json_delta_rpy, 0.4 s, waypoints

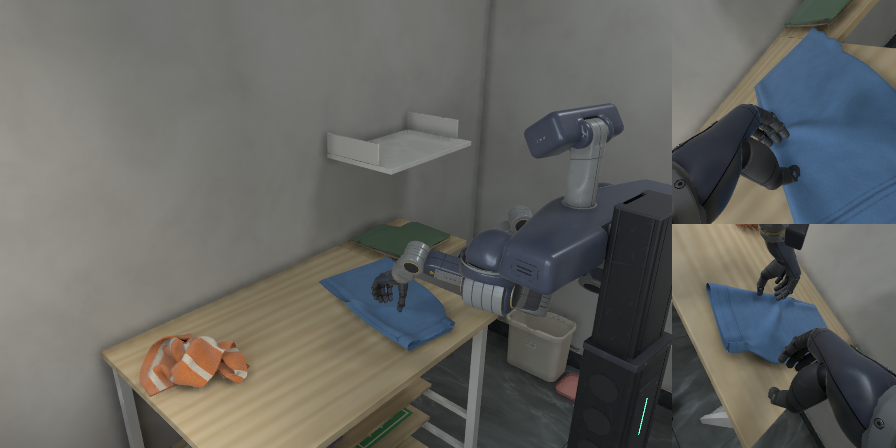R 390 -126 915, 5 3 -100, 78 62 6, 39, tips 15 20 124, 21 74 125, 4 74 125, -13 75 122, -27 77 109. L 505 72 872, 4 -1 -100, -98 19 -4, 42, tips 15 -18 125, 21 -75 126, 4 -75 125, -12 -77 122, -28 -77 109. Base. Camera -519 1068 1735, 73 -56 -39, -62 -78 -3

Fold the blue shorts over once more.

{"right": {"position": {"x": -8.4, "y": 92.8, "z": -47.9}, "rotation": {"roll": -0.4, "pitch": 0.3, "yaw": -10.7}, "grip": 0.42, "thumb": {"thumb_x": 0.1, "thumb_y": -0.5, "thumb_z": -0.2}, "index": {"index_x": 0.0, "index_y": 1.1, "index_z": 0.0}, "middle": {"middle_x": 0.0, "middle_y": 0.1, "middle_z": 0.0}, "ring": {"ring_x": 0.0, "ring_y": -0.2, "ring_z": 0.0}, "little": {"little_x": 0.1, "little_y": -0.2, "little_z": 0.0}}, "left": {"position": {"x": -93.4, "y": 55.4, "z": -3.3}, "rotation": {"roll": -0.1, "pitch": -0.8, "yaw": -18.5}, "grip": 0.42, "thumb": {"thumb_x": 0.0, "thumb_y": -2.0, "thumb_z": 0.0}, "index": {"index_x": 0.0, "index_y": 1.0, "index_z": 0.0}, "middle": {"middle_x": 0.0, "middle_y": 1.0, "middle_z": 0.0}, "ring": {"ring_x": 0.0, "ring_y": 0.7, "ring_z": -0.1}}, "base": {"forward": 0.1, "left": 0.1, "turn_left": 0.0}}
